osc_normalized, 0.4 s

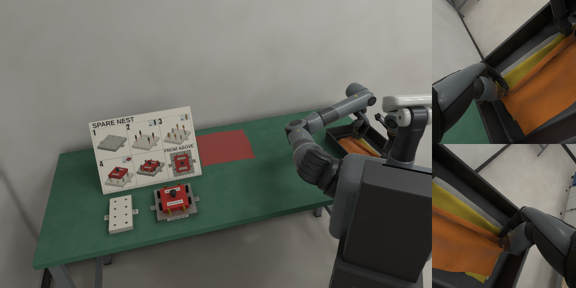R 505 -16 857, -24 32 -92, 56 -73 -40, 0, tips 15 37 122, 24 50 123, 6 45 64, -14 43 56. L 645 128 863, -25 32 -91, -56 72 41, 0, tips 16 -53 121, 25 -64 124, 6 -46 64, -14 -43 56. Base. Camera -801 132 1778, 73 36 -58, 41 -91 -6

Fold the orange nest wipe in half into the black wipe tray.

[0.014, -0.019, -0.020, 0.017, 0.019, 0.001, 1.00, 0.000, 0.000, 0.000, 0.000, 0.000, 0.000, 0.000, 0.000, 0.000, 0.000, 0.000, 0.000, 0.006, -0.017, -0.016, 0.024, 0.021, 0.000, 1.00, 0.000, 0.000, 0.000, 0.000, 0.000, 0.000, 0.000, 0.000, 0.000, 0.000, 0.000, 0.000, 0.000, 0.000, 0.000]
